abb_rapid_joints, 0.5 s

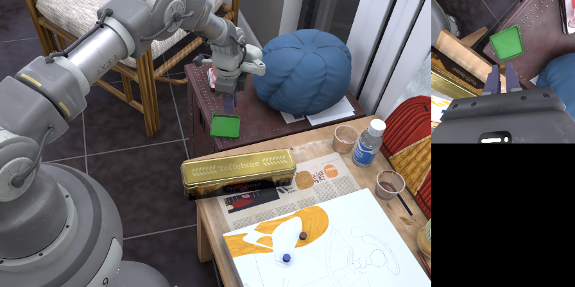R joints -83 78 -1 61 -6 40 78, 128 607 104, 9 0 -100, -17 99 -1, 16. Torso joints 91. Camera 466 -187 1021, -27 56 -78, 89 46 2
MoveAbsJ [-83.2,77.9,-1.1,61.5,-6.4,39.9,78.1], vmax, fine, tool0;
g_MoveTo 16.2;
Set_torso [91.4];

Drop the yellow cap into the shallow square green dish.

MoveAbsJ [-85.2,89.3,-1.5,47.6,-6.9,41.4,78.3], vmax, fine, tool0;
g_MoveTo 10.3;
